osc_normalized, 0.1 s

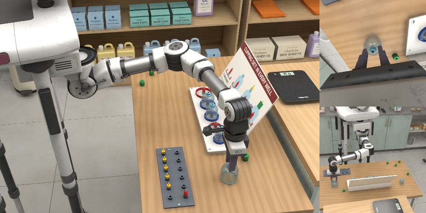R 643 -427 72, 0 -1 -100, 22 98 -1, 30. Base. Camera 163 -1193 991, 24 76 -61, 95 -31 -2

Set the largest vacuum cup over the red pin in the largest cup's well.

[0.000, 0.000, 0.000, 0.000, 0.000, 0.000, 0.79, 0.000, 0.000, 0.000]
